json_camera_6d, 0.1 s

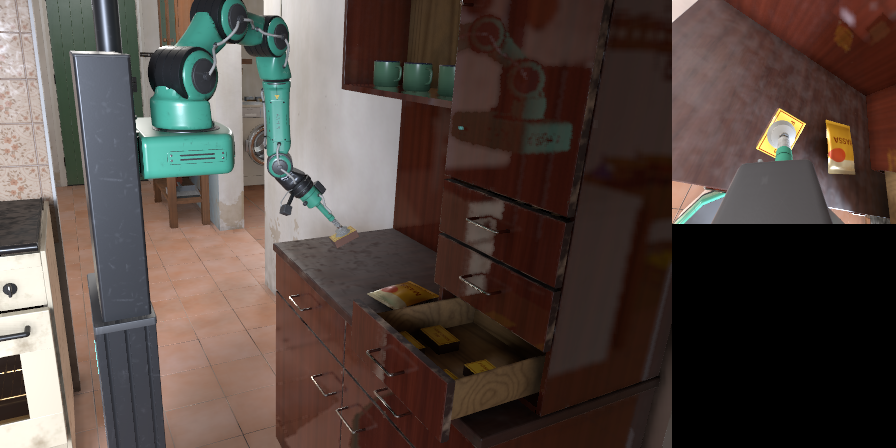R 29 29 1510, 65 68 34, 64 -25 -72, 0. Camera 562, 4 -95 -31
{"arm": {"position": [0.029, 0.029, 1.510], "rotation": [0.408, -0.686, 0.602, 0.644, -0.251, -0.723], "gripper": 0.000}}

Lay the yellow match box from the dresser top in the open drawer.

{"arm": {"position": [0.049, 0.027, 1.462], "rotation": [0.387, -0.697, 0.603, 0.636, -0.272, -0.723], "gripper": 0.000}}
